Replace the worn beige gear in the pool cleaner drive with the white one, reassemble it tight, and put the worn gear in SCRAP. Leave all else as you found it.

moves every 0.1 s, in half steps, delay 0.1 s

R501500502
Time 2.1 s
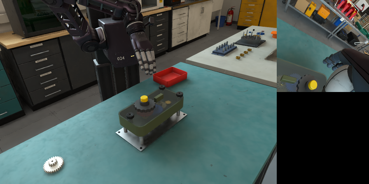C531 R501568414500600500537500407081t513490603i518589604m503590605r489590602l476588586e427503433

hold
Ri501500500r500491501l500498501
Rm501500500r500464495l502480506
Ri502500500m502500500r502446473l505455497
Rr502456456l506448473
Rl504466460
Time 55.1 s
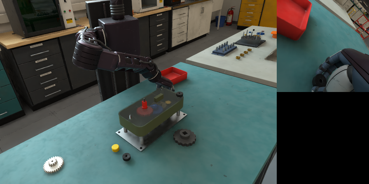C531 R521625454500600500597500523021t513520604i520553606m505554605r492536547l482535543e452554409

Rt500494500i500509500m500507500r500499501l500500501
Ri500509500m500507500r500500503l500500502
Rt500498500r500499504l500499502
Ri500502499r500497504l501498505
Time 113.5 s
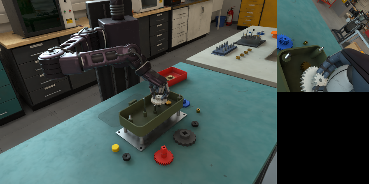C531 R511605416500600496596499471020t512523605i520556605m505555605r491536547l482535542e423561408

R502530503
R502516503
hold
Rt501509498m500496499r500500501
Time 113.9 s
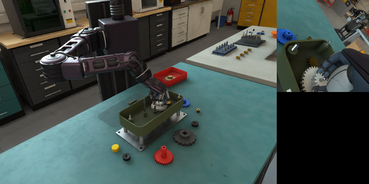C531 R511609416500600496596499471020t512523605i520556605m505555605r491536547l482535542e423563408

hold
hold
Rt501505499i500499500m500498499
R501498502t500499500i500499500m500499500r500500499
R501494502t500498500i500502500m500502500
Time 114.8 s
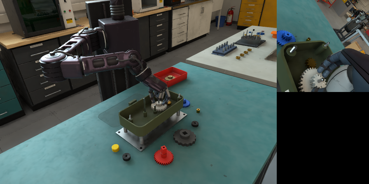C531 R511605416500600496596499471031t512517605i520561605m505561606r491535549l481535544e423561408

R531434506500506500500t501505500r500497503l501498505
R560444510501510502500r500498503l500499503
R591468515503516501500m500499500r500499503l500500502
R613492520503520501500l500500501e619488503
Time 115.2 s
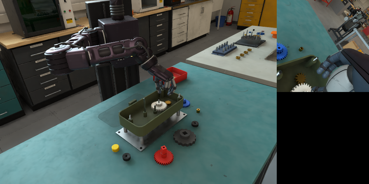C531 R522596417499600497594500465024t513521605i520557605m505558606r491533552l481533547e435555407

R623502520502522499500r500500502l501500501e628494514
R617516519502520499500e618506521
R602530518502518499500r500500502l500500501e603514526
R580550513501514497500l500500501
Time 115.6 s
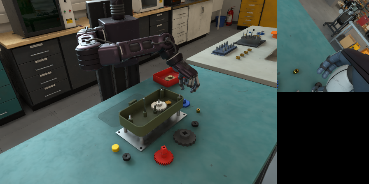C531 R544599421499600500588501452023t513521605i520557605m505557606r491533554l482533548e459555411

R558568511501512497500l500500501
R533576506
R517572503499504498500l500500501
R506546501
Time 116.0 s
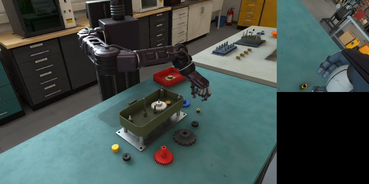C531 R553612422500600500585501447023t513521605i520557605m505557606r491533555l482533549e468564414

hold
hold
R499500503l501500500
hold
hold
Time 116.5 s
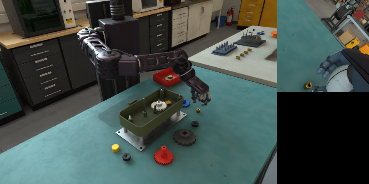C531 R553615422500600500585500447023t513521605i520557605m505557606r491533555l482533550e468566415

hold
R498500501
hold
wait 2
R499524503
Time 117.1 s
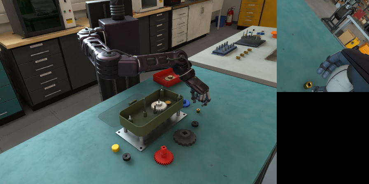C531 R553615422500600500585500447023t513521605i520557605m505557606r491533555l482533550e468566415

R501546504
R502550503
R501538502t500506500i500495500m500494500
R500524500
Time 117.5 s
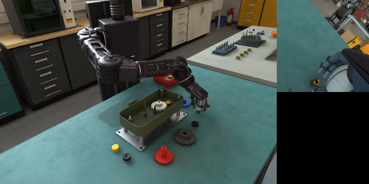C531 R553623422500600500585500447021t513522605i520556605m505557606r491533555l482533550e468571415

R499514503t500506500i500495500m500494500e501504502
R501506502t500506499i500495500m500494499e500494500
Rt500506500i500495500m500494500e500496500
Ri500495500m500494500
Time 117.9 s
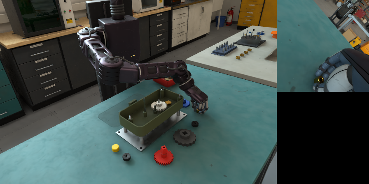C531 R553626422500600500585500447008t513529605i521550606m505549606r491533555l482533550e468571415

Rt500501499i499499499m500499499
Rt500506498i499498499m500498498r500501499
R498494501t501510496i499496498m500497497r500500497l500500498
R499484503i499496499
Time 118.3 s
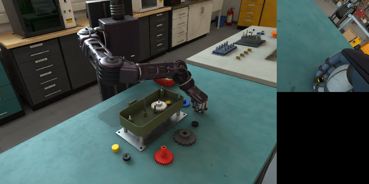C531 R553625422500600500585500447006t513530604i520549605m505548605r491534554l482533549e468571415

R498458501i499495499m500495498
R497426502r500500498l501500498
R486402500500496500500i499494498r500500498
R467396498500492500500r500500498l501500498
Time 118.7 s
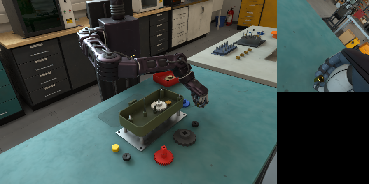C531 R551610422500600500586500448006t513530604i520549605m505548605r492533551l483533547e467564414

R444408492500486500500e441440477
R417424489500480500500i499496498r500500498l500500498
R393440486501474502500
R377454483501470502500
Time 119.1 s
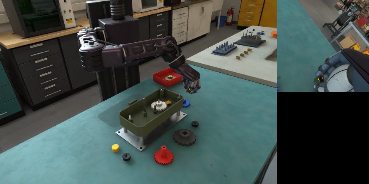C531 R537597420501600500591499459006t513530604i520549605m505548605r492533550l482533545e450555409

R375472481501470502500i499496499r500501498l500501499
R382490484501472502500e371502499
R409514487501478502500e397510505
R445542494501486502500
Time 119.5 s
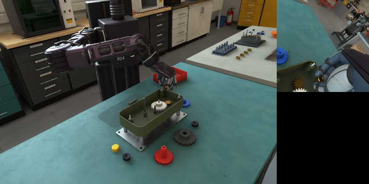C531 R514594416501600500597499476006t513530604i521549605m505548605r492534548l482534544e426555408

R476548500501492502500r500501499l500501499
R493532500
hold
hold
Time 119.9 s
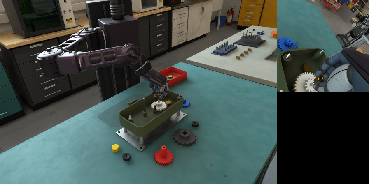C531 R511600415500600500598500480006t513530604i521549605m505548605r492535547l482535543e422559408

Rr500501500
R499500503
R499504503
R497510502
R498510501
R499510503
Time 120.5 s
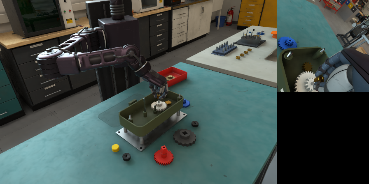C531 R510602415500600500598500480006t513530604i521549605m505548605r492536547l482535543e421560408

R501510502
R502510503
R501508502
hold
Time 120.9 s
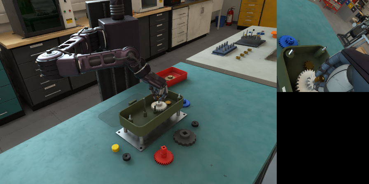C531 R510603415500600500598500480006t513530604i520549605m505547605r492536547l482535543e421561408

hold
hold
R503500501
R503496498
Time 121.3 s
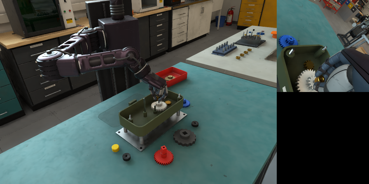C531 R510603415500600500598500480006t513530604i520549605m505547605r492536547l482535543e421561408

R504496499
R505496504
R503498508
R498500508
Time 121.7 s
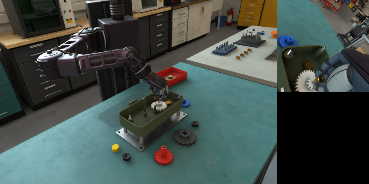C531 R511603415500600500598500480006t513530604i520549605m505548605r492536547l482535543e422560408

R496500505
R494500502
R496500498
R499500496
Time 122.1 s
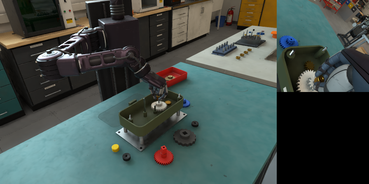C531 R510603416500600500598500480006t513530604i520549605m505548605r492536547l482535543e421560408

R505500497
R507500500
R508500504
R506500505
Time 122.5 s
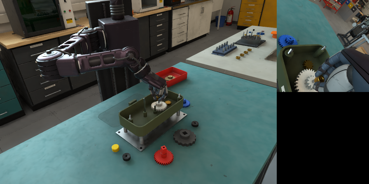C531 R510603415500600500598500480006t513530604i520549605m505548605r492536547l482535543e421561408

R503500508
R498502508
R498504504
R497504499
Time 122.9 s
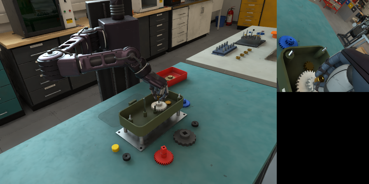C531 R511603416500600500598500480006t513530604i520549605m505548605r492536547l482535543e421561408

R499504498
hold
hold
hold
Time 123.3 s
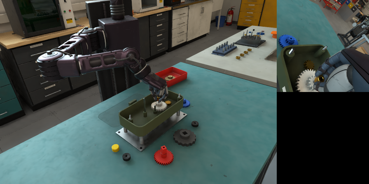C531 R510604415500600500598500480006t513530604i521549605m505548605r492536547l482535543e421561408

R499510503
R499518503
R501516504t502508498i498494498
hold
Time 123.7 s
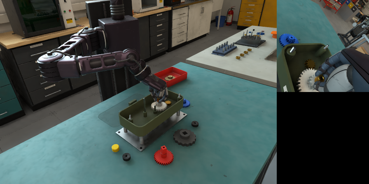C531 R510606415500600500598500480005t513531604i521550605m505548605r492536547l482535543e421563408

hold
hold
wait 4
Rt500504499i500497499m500497499
R501498502t500501500i500499500m500499500
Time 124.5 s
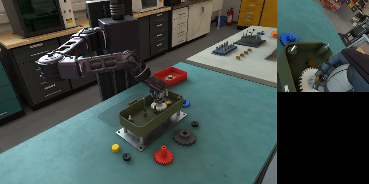C531 R510606415500600500598500480006t513531604i520550606m505548605r492536547l482535543e421563408

R501494502t500498500i500502500m500502500
R499490503t500496500i500504500m500504500
R499480503t500492499i500508499m500509499r500500501l500500501
R503472505t500498500i499501500m500502500r500498502l500500502
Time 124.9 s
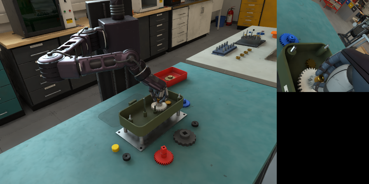C531 R510604415500600500598500480014t513527604i521554606m505553605r492536547l482535543e421562408

R512462511t500489500i499510500m500511500r500498505l500498504
R525460519t500490500m500509500l500499503
R543472534l501498504
R558490545r500500502e564482495
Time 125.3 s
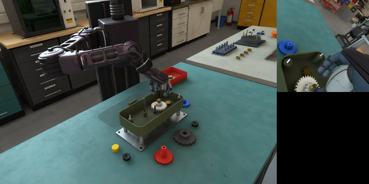C531 R514598419500600500598500480034t513516604i520563606m505563605r492534552l482534547e426558407

R565502552r500501503e578490497
R566504554l500500502
R565506552r500500502
R564510551
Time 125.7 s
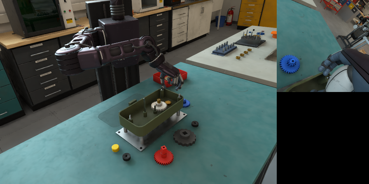C531 R527598429500600500598500480037t513515604i520564606m505564605r492534555l482533550e442557407

R557516548
R550524541
R540534533
R530544526
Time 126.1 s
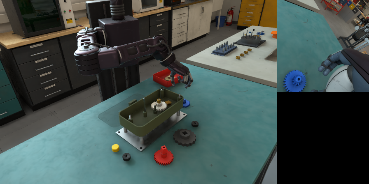C531 R537603437500600500598501480037t513515604i520564606m505564605r492534555l482533550e454560410

R520554518
R512558511e513536505
R506540505e507518503
Re500504500
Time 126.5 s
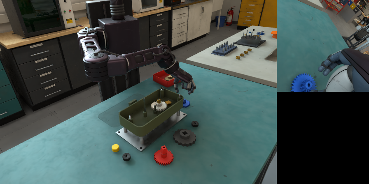C531 R540613439500600500598500480037t513515604i520564606m505564605r492534555l482533550e458566411

R499502503
hold
hold
R500520500
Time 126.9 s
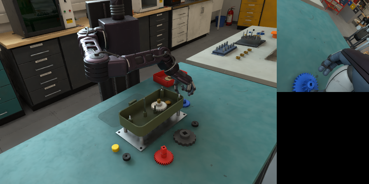C531 R540613439500600500598500480037t513515604i520564606m505564605r492534555l482533550e458566411

R501538502
R501548502
R501542502t500504501i500495500m500495500
R501530502
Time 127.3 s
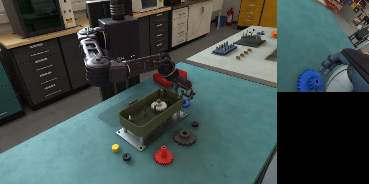C531 R540622439500600500598500480033t513516605i520562606m505562605r492534555l482533550e458571411

R501518502t500505500i500494500m500495500
Rt499505500i500494500m500495500
Rt499505500i500494500m500495500
Ri500494500m500495500
